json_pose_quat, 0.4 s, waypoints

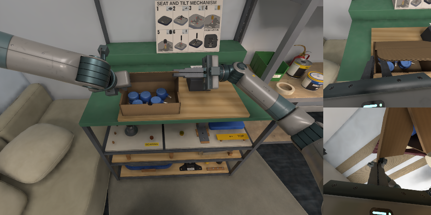R 612 -90 229, -10 99 10, -69 1 -72, 2. L 629 134 153, 68 -2 -73, 7 -99 10, 20. Base. Camera 125 -16 550, 69 -3 -72, -5 -100 -1
{"right": {"position": [0.612, -0.090, 0.229], "rotation": [0.676, -0.635, 0.216, 0.307], "gripper": 0.002}, "left": {"position": [0.629, 0.134, 0.153], "rotation": [0.032, 0.929, 0.050, 0.366], "gripper": 0.020}, "base": [0.000, 0.000, 0.000]}

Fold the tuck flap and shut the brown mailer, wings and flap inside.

{"right": {"position": [0.612, -0.089, 0.228], "rotation": [0.675, -0.635, 0.216, 0.307], "gripper": 0.004}, "left": {"position": [0.609, 0.176, 0.191], "rotation": [0.095, 0.937, 0.009, 0.335]}}
